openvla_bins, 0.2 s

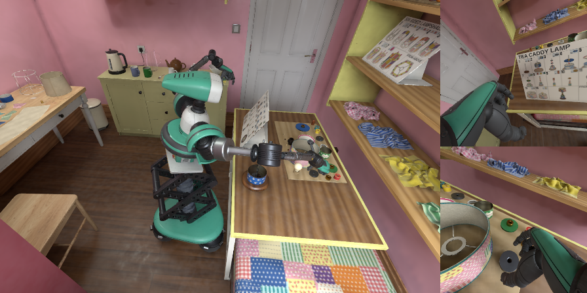R 560 132 1226, -5 47 88, 100 0 6, 44, tips 15 7 124, 15 87 126, 6 44 75, -10 40 66, -21 39 59. L 54 -448 1489, 3 86 51, -92 22 -33, 44, tips 15 -6 124, 15 -87 125, 6 -44 74, -10 -40 66, -22 -39 59. Base. Camera 1705, 3 -77 -64

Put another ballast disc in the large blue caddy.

129 139 136 128 128 128 115 128 128 128 128 128 128 128 128 128 128 128 128 128 128 128 128 128 128 128 128 128 117 128 128 128 128 128 128 128 128 128 128 128 128 128 128 128 128 128 128
